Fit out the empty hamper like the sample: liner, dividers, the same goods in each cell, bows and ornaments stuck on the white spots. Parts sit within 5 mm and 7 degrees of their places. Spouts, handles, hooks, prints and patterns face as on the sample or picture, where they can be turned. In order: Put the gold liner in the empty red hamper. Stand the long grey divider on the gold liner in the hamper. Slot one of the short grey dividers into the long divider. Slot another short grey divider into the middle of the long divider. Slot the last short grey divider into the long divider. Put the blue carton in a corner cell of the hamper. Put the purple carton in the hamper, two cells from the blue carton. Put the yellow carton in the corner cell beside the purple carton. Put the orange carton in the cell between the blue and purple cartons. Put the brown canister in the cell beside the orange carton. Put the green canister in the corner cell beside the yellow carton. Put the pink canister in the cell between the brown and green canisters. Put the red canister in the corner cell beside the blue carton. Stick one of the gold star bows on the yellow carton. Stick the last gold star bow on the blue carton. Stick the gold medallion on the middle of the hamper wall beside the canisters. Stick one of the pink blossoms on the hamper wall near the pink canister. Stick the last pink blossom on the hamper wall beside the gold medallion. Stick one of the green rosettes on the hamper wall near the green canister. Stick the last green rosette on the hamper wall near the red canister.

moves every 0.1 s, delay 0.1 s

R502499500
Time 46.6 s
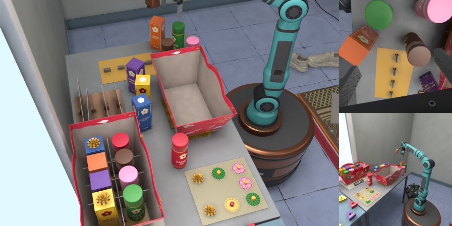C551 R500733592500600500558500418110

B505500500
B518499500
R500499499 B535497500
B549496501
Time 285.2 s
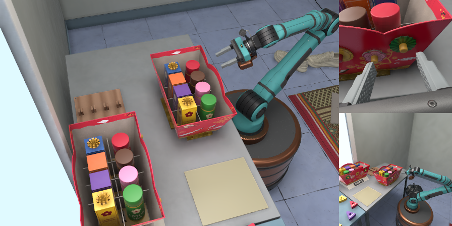C551 R555762541414546477471494596060

R517467482491496489500
R512476487494497493500
R506486492
hold
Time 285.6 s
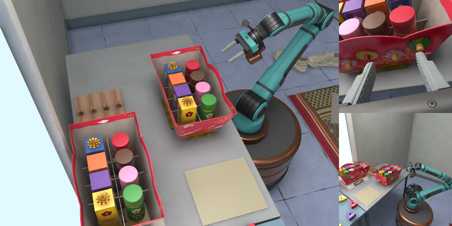C551 R560753537420552470468505594060

hold
hold
hold
hold
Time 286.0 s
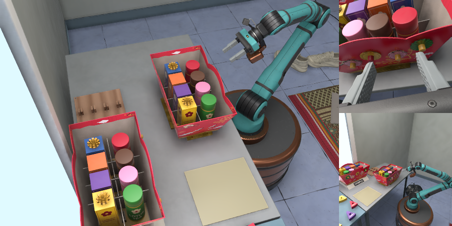C551 R560752536420552469467505594060

hold
hold
hold
hold
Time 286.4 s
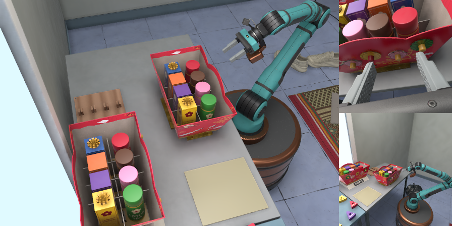C551 R560752536420552469467505594060

hold
hold
hold
hold
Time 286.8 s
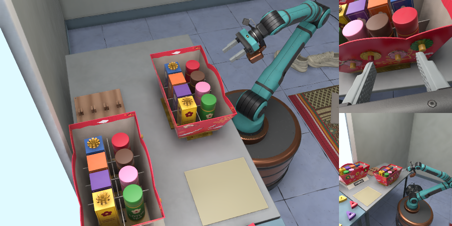C551 R560752536420552469467505594060

done
